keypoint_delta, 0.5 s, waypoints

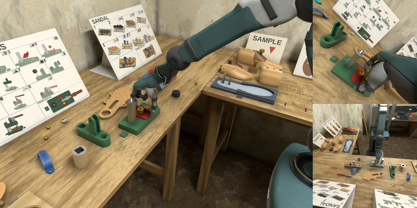R -30 485 719, 0 100 0, -84 0 54, 39, tips 15 10 125, 15 84 125, 7 44 74. Base. Camera 554, 2 55 83, 100 -3 0

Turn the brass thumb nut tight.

R538514485503499498496499503t500500500i499499500m500500500 B500500500
